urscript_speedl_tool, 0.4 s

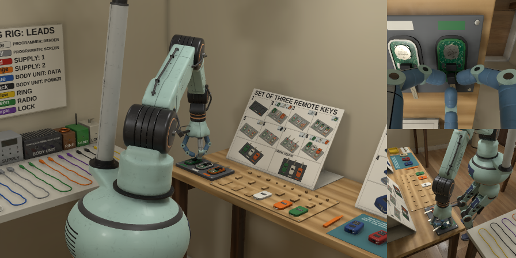R 27 746 2024, 0 100 0, -21 0 98, 18, tips 0 -17 133, 14 8 133, -15 8 133. Base. Camera 770, 0 30 95, 100 -2 0

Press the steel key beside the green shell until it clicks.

speedl(in_tool([0.001, 0.000, 0.015, 0.00, 0.00, 0.00]), a=5)
rq_move(224)
set_thumb([0.000, 0.000, 0.000])
set_index([0.000, 0.000, 0.000])
set_middle([0.000, 0.000, 0.000])
set_base([0.000, 0.000, 0.000])
